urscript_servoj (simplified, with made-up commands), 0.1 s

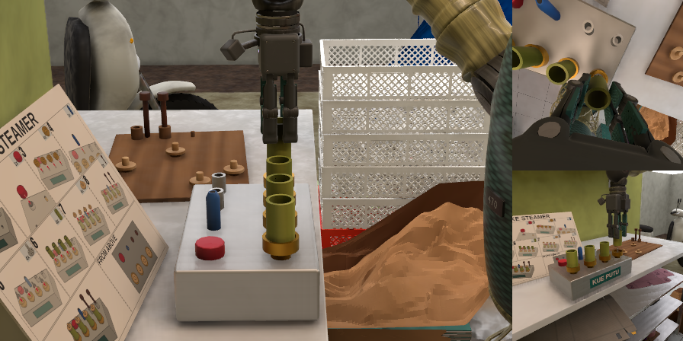R joints 144 40 59 127 -53 -75 77, 511 -99 187, 0 -1 -100, -10 -100 1, 35. Torso joints 467. Camera 732 1112 581, -14 -92 -35, -99 16 -2
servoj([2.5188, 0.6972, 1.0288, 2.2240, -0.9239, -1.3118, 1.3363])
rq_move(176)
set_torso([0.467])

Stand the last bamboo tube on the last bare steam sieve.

servoj([2.5126, 0.6981, 1.0232, 2.2294, -0.9310, -1.3003, 1.3384])
rq_move(182)
